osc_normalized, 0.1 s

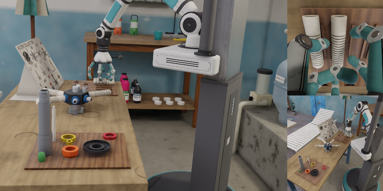R 603 -43 43, 0 0 -100, 31 95 0, 72, tips 0 -31 147, 53 -17 147, 20 28 147, -39 55 147, 20 7 93. Base. Camera -483 1528 482, 44 -85 -27, -88 -47 6

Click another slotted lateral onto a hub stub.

[0.000, -0.002, -0.042, 0.000, 0.000, 0.000, 0.08, 0.000, 0.000, 0.000, 0.000, 0.000, 0.000, 0.000, 0.000, 0.000, 0.000, 0.000, 0.000, 0.000, 0.000, 0.000, 0.000, 0.000, 0.000]
